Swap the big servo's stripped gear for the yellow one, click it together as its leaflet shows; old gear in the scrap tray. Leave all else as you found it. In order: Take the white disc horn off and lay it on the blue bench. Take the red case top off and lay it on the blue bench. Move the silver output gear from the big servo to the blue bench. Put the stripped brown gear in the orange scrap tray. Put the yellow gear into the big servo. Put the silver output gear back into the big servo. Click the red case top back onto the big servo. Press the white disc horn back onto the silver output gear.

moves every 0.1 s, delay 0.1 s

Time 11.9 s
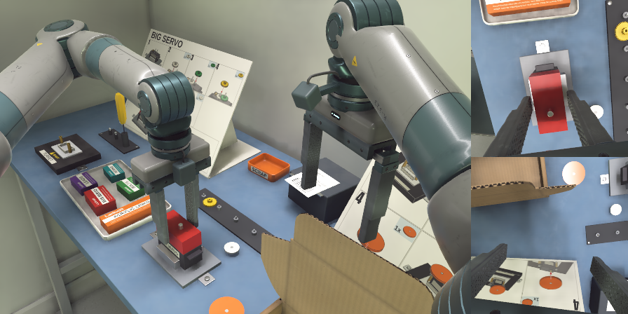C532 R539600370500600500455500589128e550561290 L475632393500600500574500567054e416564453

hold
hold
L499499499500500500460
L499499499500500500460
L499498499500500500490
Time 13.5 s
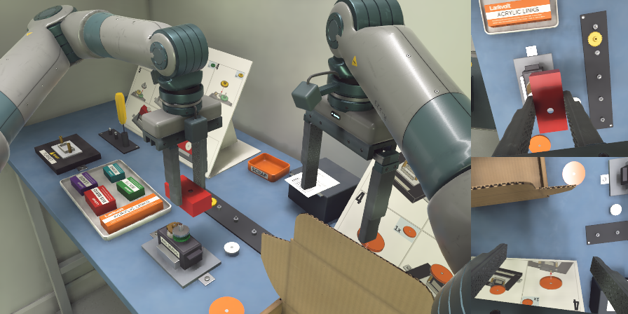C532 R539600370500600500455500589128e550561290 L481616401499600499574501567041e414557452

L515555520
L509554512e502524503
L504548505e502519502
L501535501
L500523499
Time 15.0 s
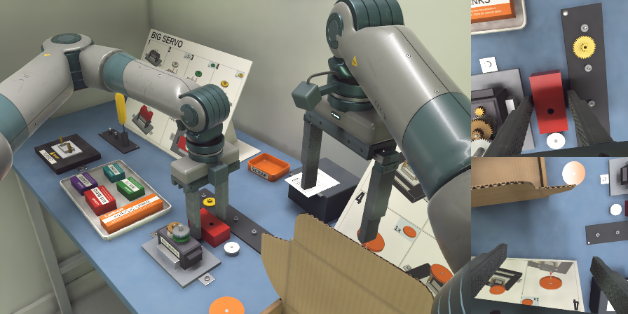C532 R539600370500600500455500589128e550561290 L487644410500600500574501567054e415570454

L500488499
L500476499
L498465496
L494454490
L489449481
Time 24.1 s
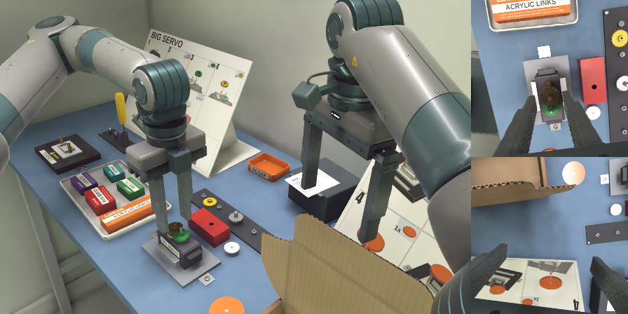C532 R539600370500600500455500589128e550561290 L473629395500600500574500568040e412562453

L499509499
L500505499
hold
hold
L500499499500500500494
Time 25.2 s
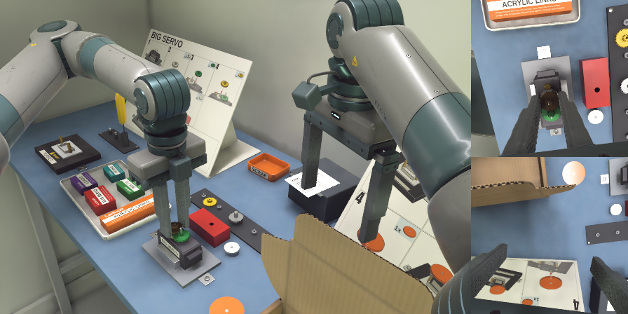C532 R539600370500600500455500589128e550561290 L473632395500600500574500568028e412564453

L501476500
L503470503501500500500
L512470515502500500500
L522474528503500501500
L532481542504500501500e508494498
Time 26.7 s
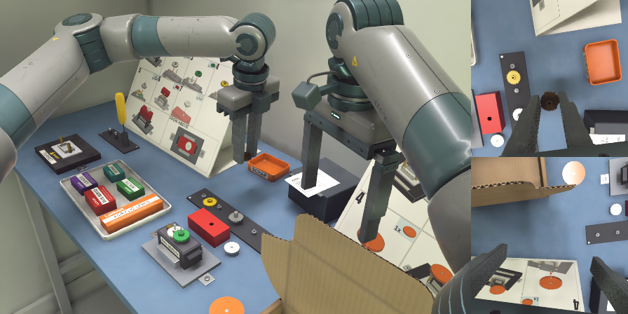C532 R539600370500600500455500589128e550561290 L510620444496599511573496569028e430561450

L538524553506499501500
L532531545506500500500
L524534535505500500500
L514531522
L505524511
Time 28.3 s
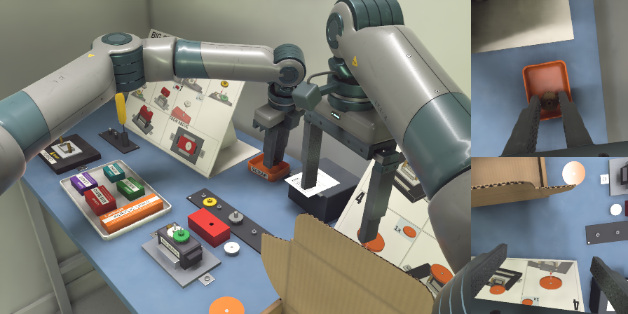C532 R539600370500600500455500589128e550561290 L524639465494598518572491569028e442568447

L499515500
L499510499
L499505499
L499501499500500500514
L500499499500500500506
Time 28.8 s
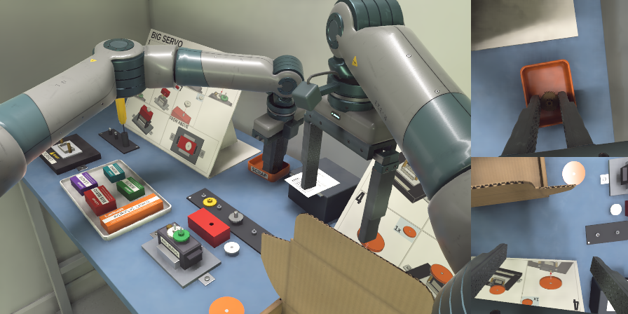C532 R539600370500600500455500589128e550561290 L524644465494598518572491569040e442571447

hold
hold
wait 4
L499493499
L499485498
L500470497e504484497
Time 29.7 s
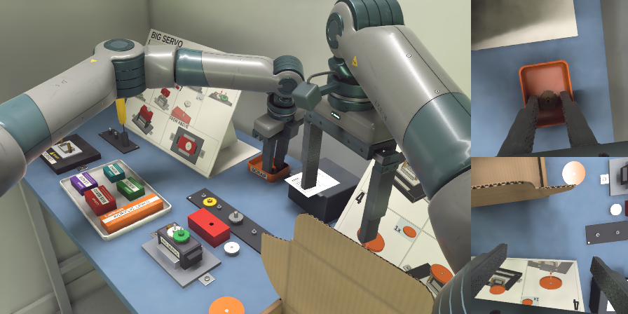C532 R539600370500600500455500589128e550561290 L524644465494598518572492569034e443571447

L499457494
L493445488498500499500
L484441481496501499500
L472447472495501499500
L461457465495501499506
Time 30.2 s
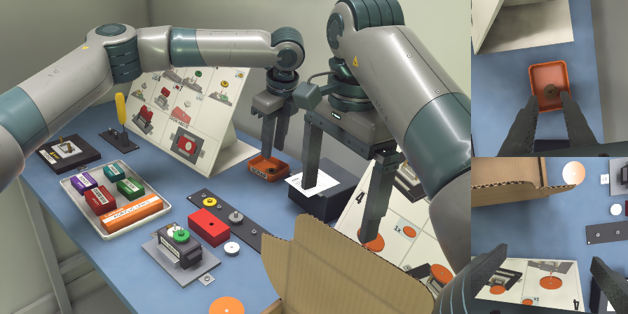C532 R539600370500600500455500589128e550561290 L522627462495599516572492569034e440563447

L452471459494501499500e456492511
L447483456494501499500e453497511
L445497455494501499500e453503510
L446510456494501499500e454510509
L450525459493501499500
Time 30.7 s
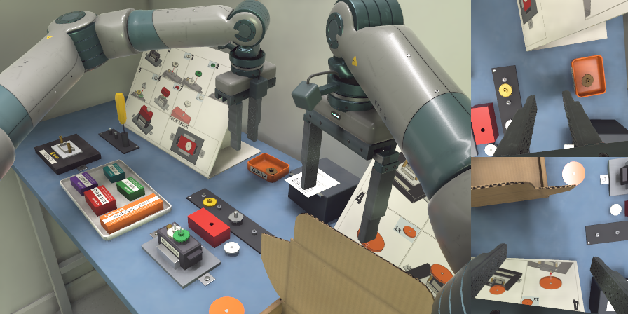C532 R539600370500600500455500589128e550561290 L501616445499600509573495568040e417560452

L456537464493501499500
L468546474494501500500
L481547483495500500500
L492539491
L497527496498500500500
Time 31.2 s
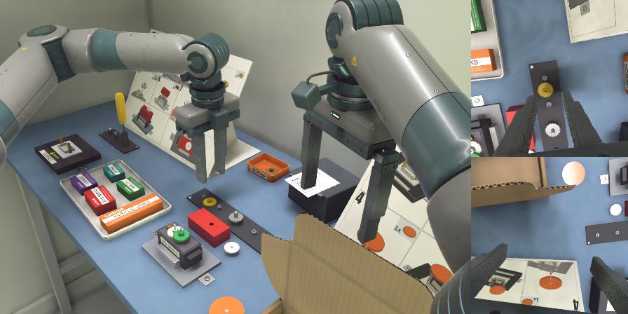C532 R539600370500600500455500589128e550561290 L487630434500600502574499567040e405567454

L499514498
hold
hold
hold
L499504499
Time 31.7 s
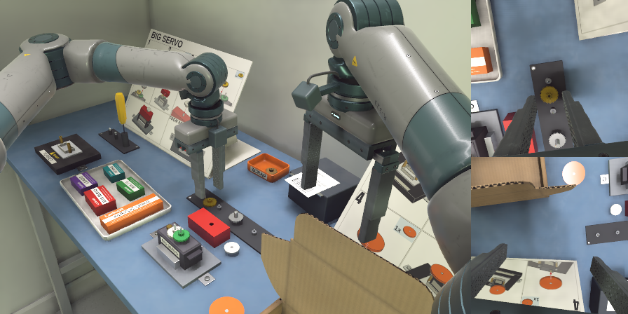C532 R539600370500600500455500589128e551561290 L487637433500600500574500567040e404570455

L499509498
L499515498
L500517498
L500516498e503502500
L500512498e503502500
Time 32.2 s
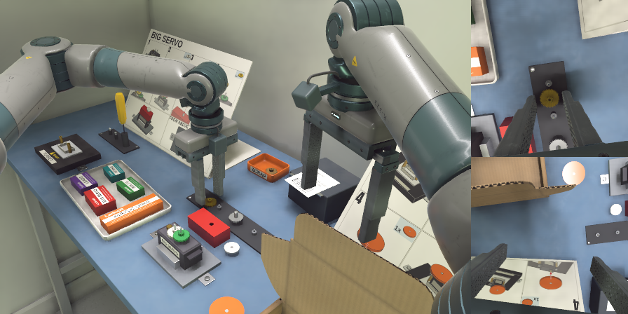C532 R539600370500600500455500589128e550561290 L487643433500600500574500567040e405572455

hold
hold
L499500499
L499499499500500500494
hold
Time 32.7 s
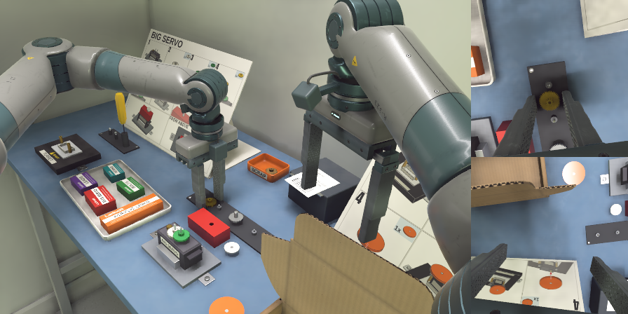C532 R539600370500600500455500589128e550561290 L487645433500600500574500567034e405573455

L500499499500500500466
hold
L500498499
L500493499
L499485498
L499472497
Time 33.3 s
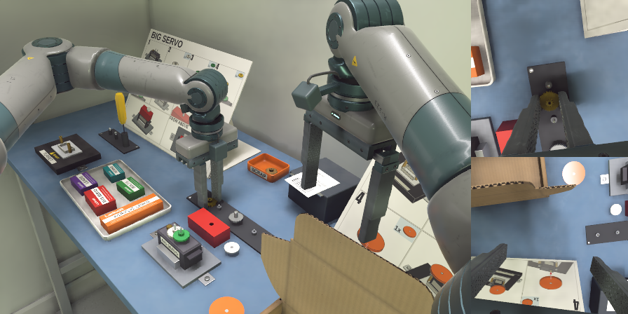C532 R539600370500600500455500589128e550561290 L487644433500600500574500567028e405572455

L497461493
L493454481
L488455466
L482462451e504482498
L479471442e507483498
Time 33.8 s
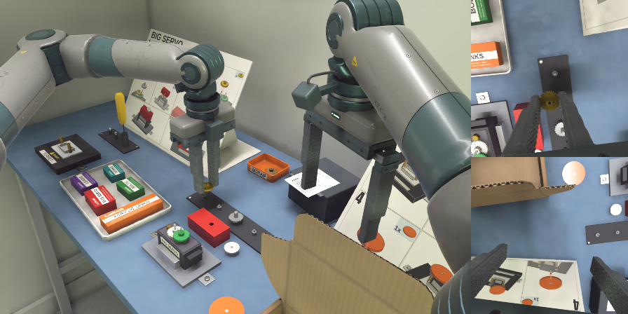C532 R539600370500600500455500589128e550561290 L484629426501600501574499567028e404566454

L477482436e510484498
L476490435
L478498441
L482505450
L488510466
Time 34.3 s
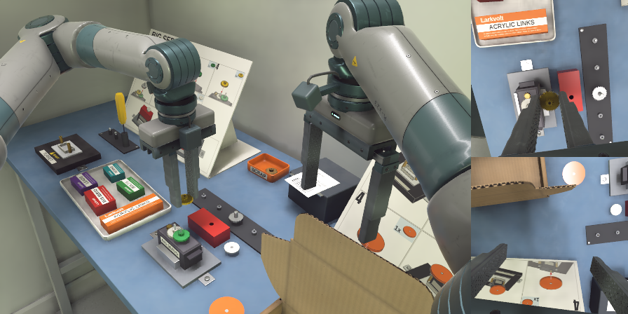C532 R539600370500600500455500589128e550561290 L475623401501600501574499567028e410561453

L493513481
L497509492
hold
L499501498
hold
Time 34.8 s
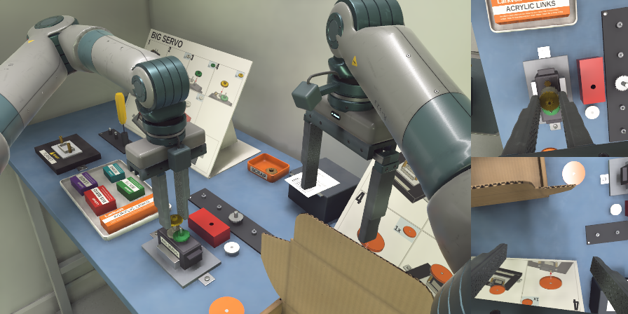C532 R539600370500600500455500589128e550561290 L473627395500600500574500567028e412562453

hold
hold
L500501499
L500503499
L500506499
L500508499
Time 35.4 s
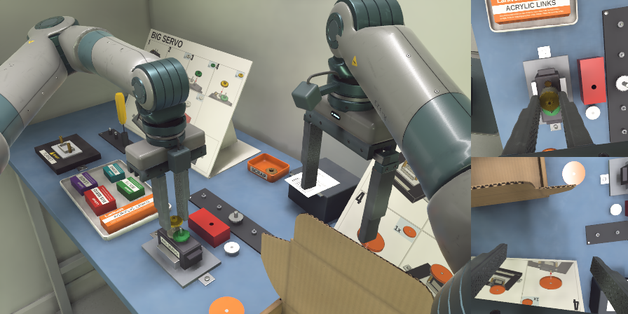C532 R539600370500600500455500589128e550561290 L473627395500600500574500567028e412562453

L499509499
L499509499
L499506499
hold
hold
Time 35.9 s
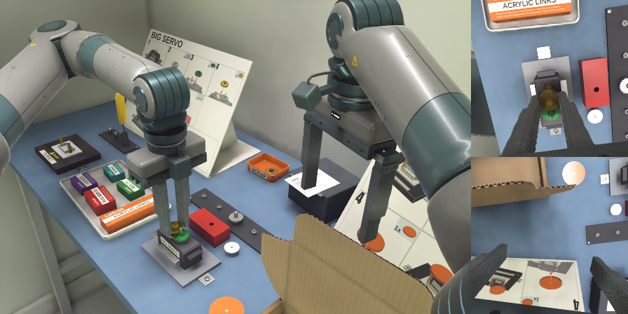C532 R539600370500600500455500589128e550561290 L473631395500600500574500567028e412564453

hold
hold
L500499499500500500515
L500499499500500500512
hold
hold
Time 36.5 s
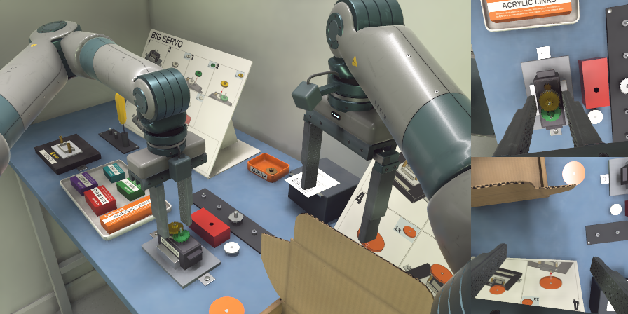C532 R539600370500600500455500589128e550561290 L473631395500600500574500567040e412564454

hold
L499493498
L500487499
L501477500
L505472502
L515472511e504486497
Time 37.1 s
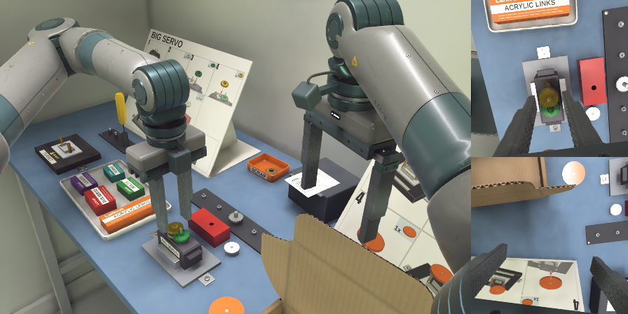C532 R539600370500600500455500589128e550561290 L473625395500600500574500567040e412562453

L528478521
L541490531
L548501537
L550514539
L548523538
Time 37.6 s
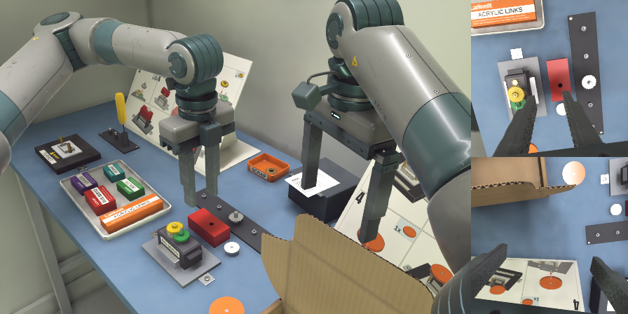C532 R539600370500600500455500589128e550561290 L487621406499600499574501567040e416560452

L539532531e520514499
L529535523
L517531513
L509523506
L503513501
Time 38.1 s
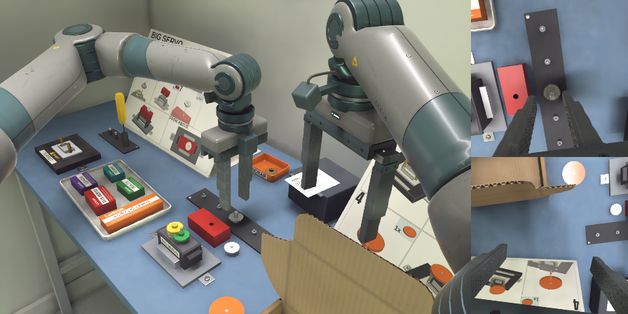C532 R539600370500600500455500589128e550561290 L501634417499600500574501567040e424565452

hold
L500501499
hold
hold
hold
L499504498
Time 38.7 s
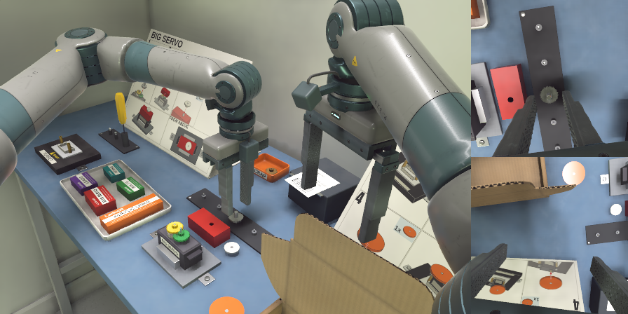C532 R539600370500600500455500589128e550561290 L502636417500600500574500567040e424567452

L499509498
L499516498
L499518499
L499517499
L499512499
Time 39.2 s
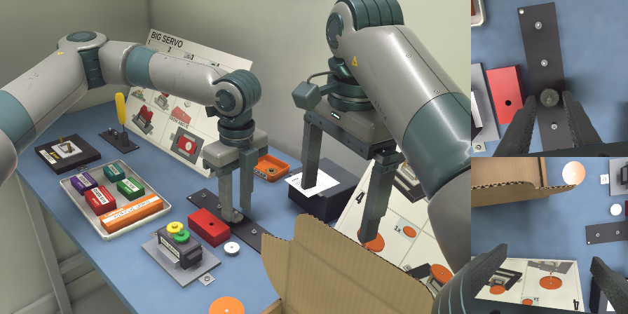C532 R539600370500600500455500589128e550561290 L502642417500600500574500567040e424570452

L500507498
hold
L500500499
L499499499500500500494
hold
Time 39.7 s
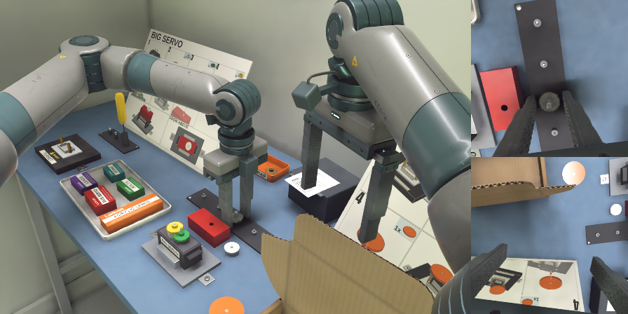C532 R539600370500600500455500589128e550561290 L502644417500600500574500567040e424571452

hold
hold
L500499499500500500466
hold
hold
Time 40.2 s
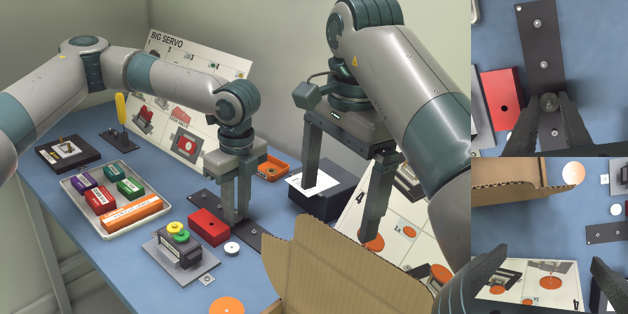C532 R539600370500600500455500589128e550561290 L501644417500600500574500567028e424571453

hold
L500498499
L500494499
L499487499
L499475498
L496464495e500483498
L488458487e497480498
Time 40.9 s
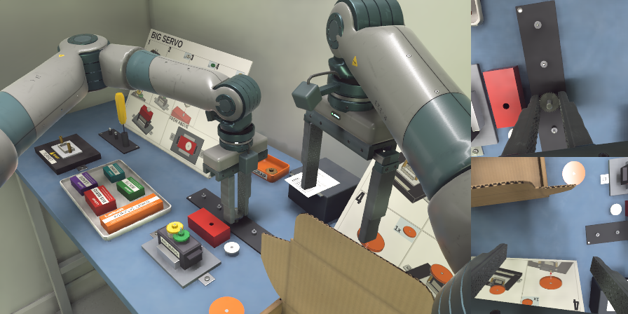C532 R539600370500600500455500589128e550561290 L501640417500600500574500567028e424568452

L479457477e492479499
L469463466e489483500
L462471459e489487500
L457481455e490490500
L457488455e492492500
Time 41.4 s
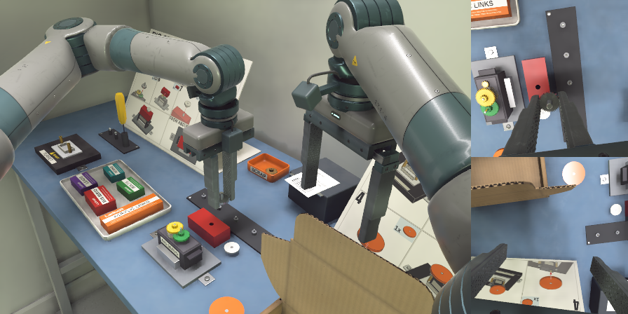C532 R539600370500600500455500589128e550561290 L493625408501600500574499567028e420562452

L461497459e495494500
L467503465
L478508476
L487510486
L495508493
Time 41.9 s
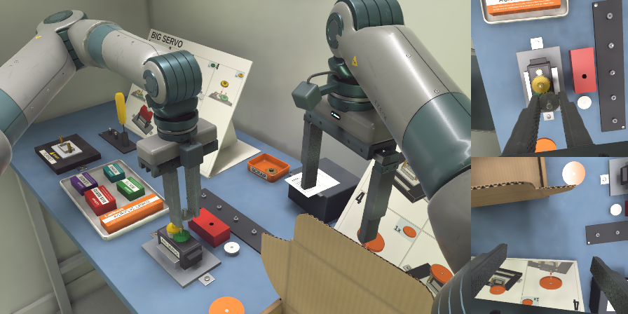C532 R539600370500600500455500589128e550561290 L478624392500600501574499567028e418559452

hold
hold
hold
hold
L499501499
L499503499
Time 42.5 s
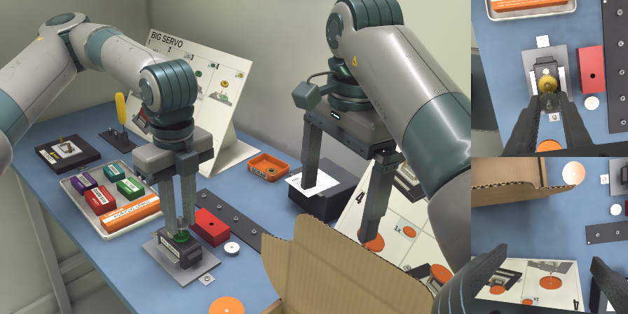C532 R539600370500600500455500589128e550561290 L476626391500600500574500567028e418560452

L499506499
L499508499
L500509499
L499509499
hold
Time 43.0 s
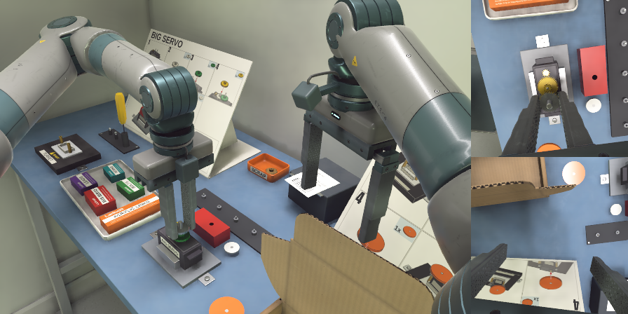C532 R539600370500600500455500589128e550561290 L476630391500600500574500567028e418562452

hold
hold
L500500498500500500514
L500500498500500500512
hold
hold
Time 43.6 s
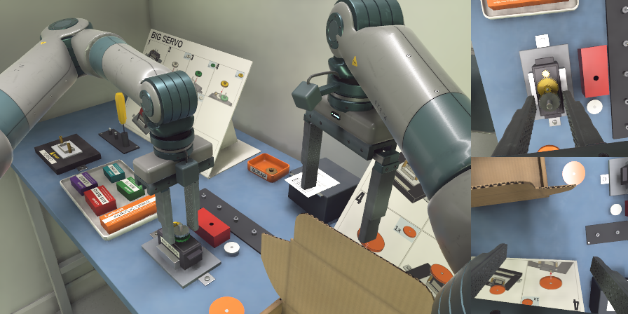C532 R539600370500600500455500589128e550561290 L476631391500600500574500567040e418563453

L499497499
L499492499
L499485499
L500476500
L502469502
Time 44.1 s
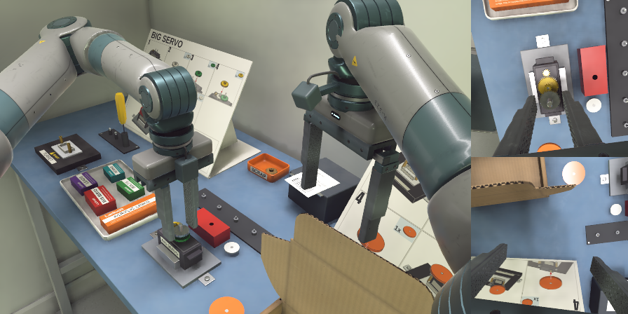C532 R539600370500600500455500589128e550561290 L476627391500600500574500567040e418561452

L508472512
L515482524
L522502537e493507502
L526520543501500500514
L523535538
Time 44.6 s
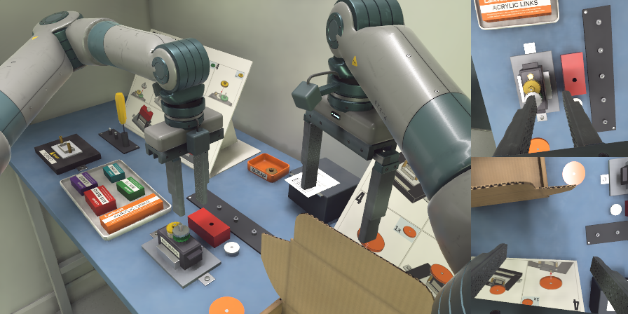C532 R539600370500600500455500589128e550561290 L483623402500600499574501567045e415561453

L517541528
L509535516
L504526507
L501514501
hold
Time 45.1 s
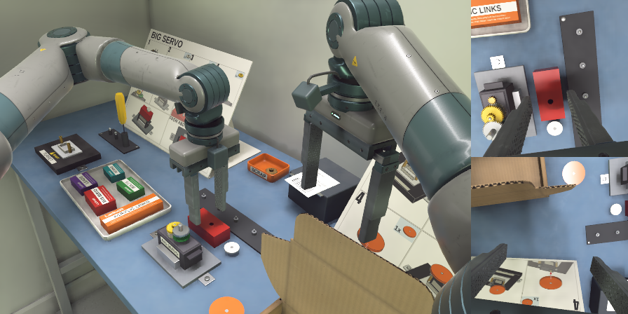C532 R539600370500600500455500589128e550561290 L487636410500600500574500567054e415568454

hold
hold
hold
L499503499
L500508500
L500513500
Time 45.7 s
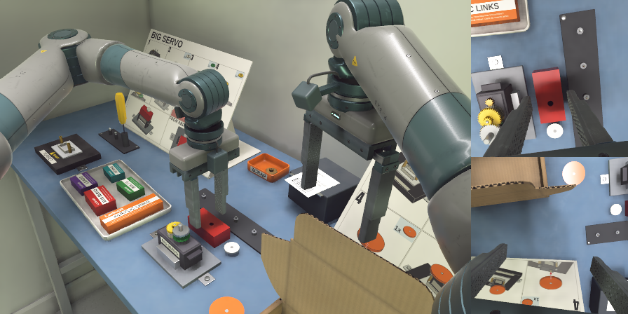C532 R539600370500600500455500589128e550561290 L487638410500600500574500567054e415568454

L500516499
L500514499
L499511498
L499506499
hold
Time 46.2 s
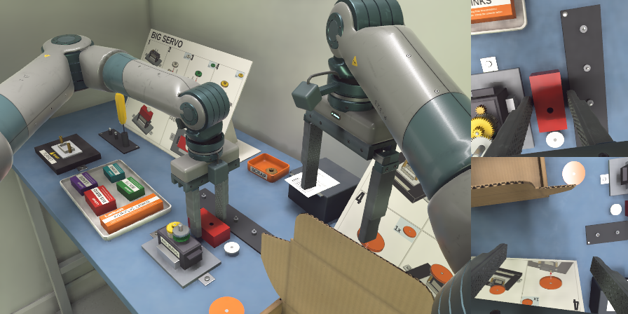C532 R539600370500600500455500589128e550561290 L487644410500600500574500567054e415571454

hold
L500499499500500500493
hold
hold
hold
L500498498500500500460
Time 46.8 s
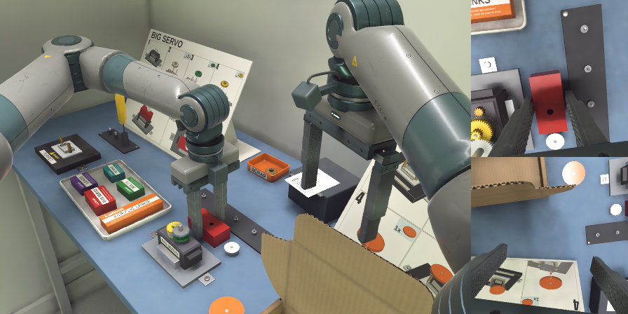C532 R539600370500600500455500589128e550561290 L487644410500600500574500567047e415571454

L500498498500500500460
L500499499500500500490
L499499499500500500490
L499498499500500500490
L499493499e499494500
L500485499
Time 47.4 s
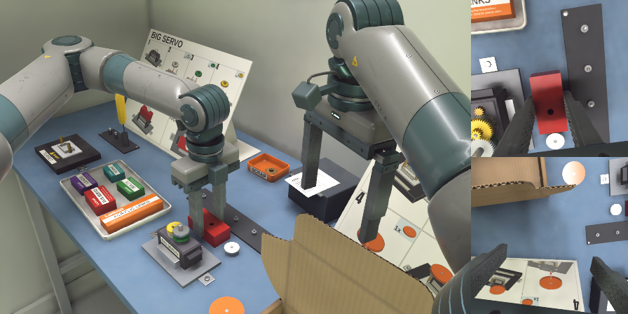C532 R539600370500600500455500589128e550561290 L487644410500600500574500567041e415571454

L499471498
L497458495
L492446489
L487441481
L479445471
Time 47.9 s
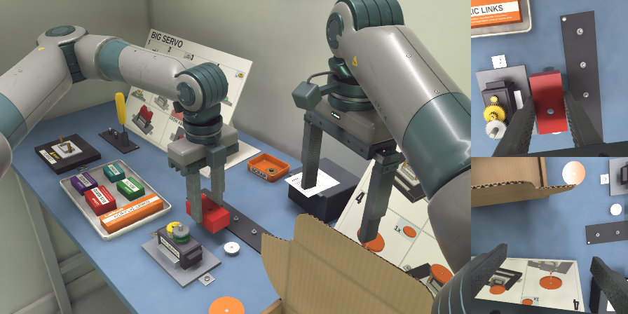C532 R539600370500600500455500589128e550561290 L487632409500600500574500567041e414565453

L473456463e500475496
L471477463e500483497
L475498467e501492499
L483519477
L491531487
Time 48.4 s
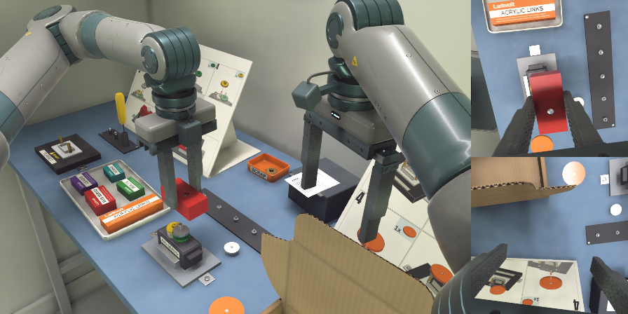C532 R539600369500600500455500589128e550561290 L476617395500600501574499567041e414557452

L496531494
L499524498
L499513498
hold
hold
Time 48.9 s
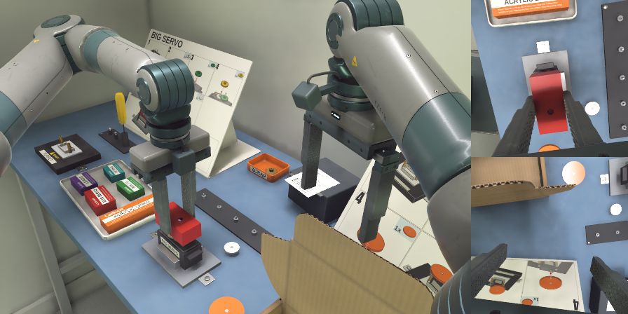C532 R539600370500600500455500589128e550561290 L475628393500600500574500567041e415562453

hold
L500501499
L500503500
L499507500
L499510499
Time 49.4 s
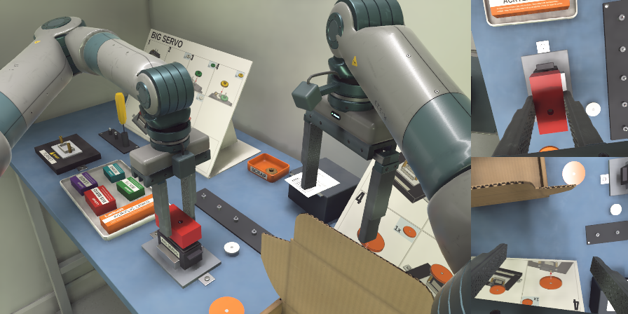C532 R539600370500600500455500589128e550561290 L475629393500600500574500567041e415562453

L499512499
L500512499500500499500
hold
hold
hold
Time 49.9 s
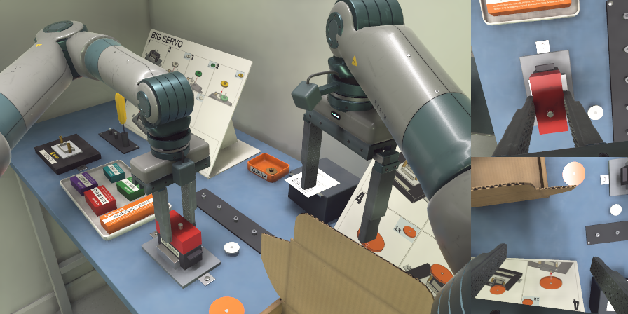C532 R539600369500600500455500589128e550561290 L475632393500600500574500567041e415564453

hold
hold
L500501499
L500498499
hold
L500497499
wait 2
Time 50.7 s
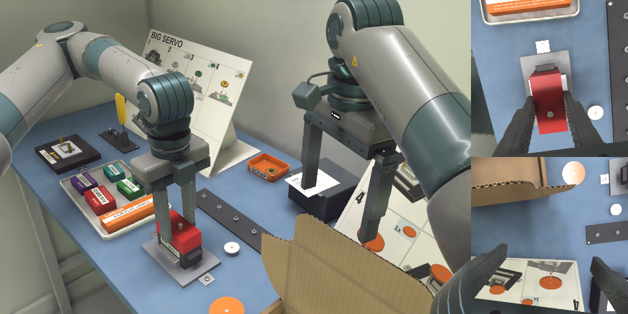C532 R539600370500600500455500589128e550561290 L475632393500600500574500567041e415564453

L500499499
L500501499
hold
L500501499500500500514
L500501499500500500513
hold
L499500499
L499498499
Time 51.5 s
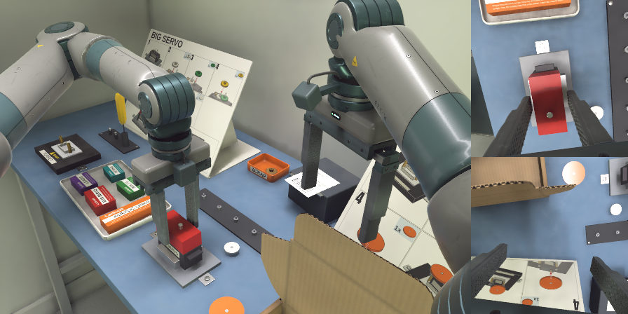C532 R539600370500600500455500589128e550561290 L475632393500600500574500567054e415564453

L499493499
L500485499
L500472499e498484498
L501461499
L510459499
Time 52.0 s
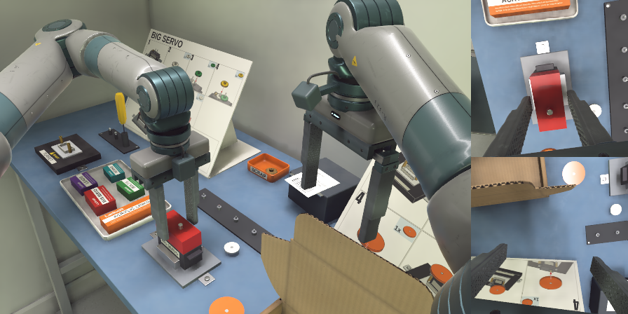C532 R539600370500600500455500589128e550561290 L475629393500600500574500567054e415562453

L522466501
L538486503
L550507505500500500487
L551529505
L546544505e535520496
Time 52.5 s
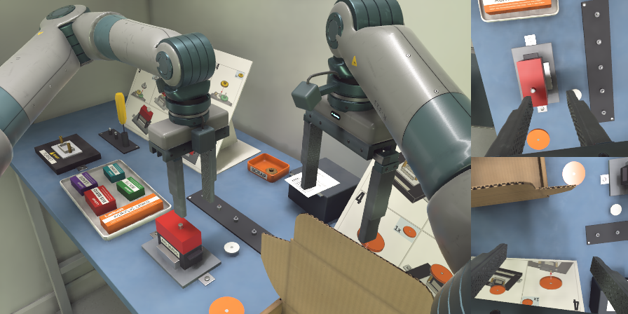C532 R539600370500600500455500589128e550561290 L488619395500600500574501567041e426558450

L533552503e527523497
L521551502
L510541501
L504528500
L501515499
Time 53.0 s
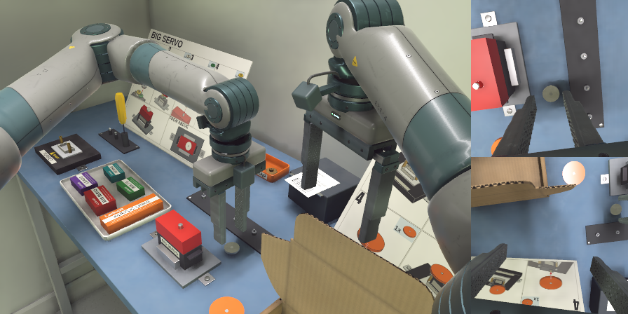C532 R539600370500600500455500589128e550561290 L499637396499600500574501567041e433565450

L500506498
hold
hold
L500502499
L500505499
